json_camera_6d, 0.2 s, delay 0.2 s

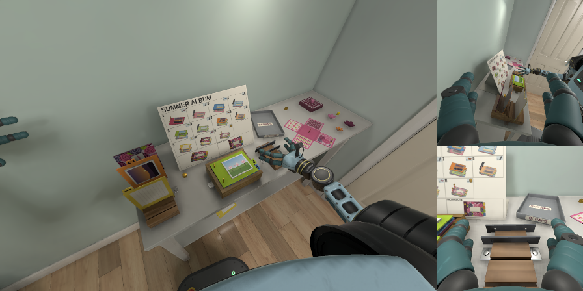R 245 12 696, -47 -46 76, 88 -36 32, 112, tips 19 -72 128, 19 72 128, -19 72 127, -19 -73 127. L -429 -11 312, 83 -30 46, 55 42 -72, 112, tips 19 66 131, 19 -66 131, -19 -66 131, -19 66 131. Base. Head -20 49. Camera 590, 0 -66 -75
{"right": {"position": [0.245, 0.012, 0.696], "rotation": [-0.126, -0.813, -0.568, 0.876, -0.360, 0.322], "gripper": 0.112, "thumb": [0.019, -0.072, 0.128], "index": [0.019, 0.072, 0.128], "middle": [-0.019, 0.072, 0.127], "ring": [-0.019, -0.073, 0.127]}, "left": {"position": [-0.429, -0.011, 0.312], "rotation": [-0.021, -0.853, -0.522, 0.553, 0.425, -0.717], "gripper": 0.112, "thumb": [0.019, 0.066, 0.131], "index": [0.019, -0.066, 0.131], "middle": [-0.019, -0.066, 0.131], "ring": [-0.019, 0.066, 0.131]}, "base": [0.000, 0.000, 0.000], "head": [-0.350, 0.850]}

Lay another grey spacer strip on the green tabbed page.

{"right": {"position": [0.237, 0.009, 0.717], "rotation": [-0.127, -0.814, -0.567, 0.876, -0.360, 0.321], "gripper": 0.112, "thumb": [0.019, -0.072, 0.127], "index": [0.019, 0.072, 0.127], "middle": [-0.019, 0.073, 0.127], "ring": [-0.019, -0.072, 0.127]}, "left": {"position": [-0.429, -0.012, 0.312], "rotation": [-0.021, -0.852, -0.523, 0.553, 0.426, -0.716], "gripper": 0.112, "thumb": [0.019, 0.066, 0.131], "index": [0.019, -0.066, 0.131], "middle": [-0.019, -0.066, 0.131], "ring": [-0.019, 0.066, 0.131]}, "base": [0.000, 0.000, 0.000], "head": [-0.350, 0.850]}
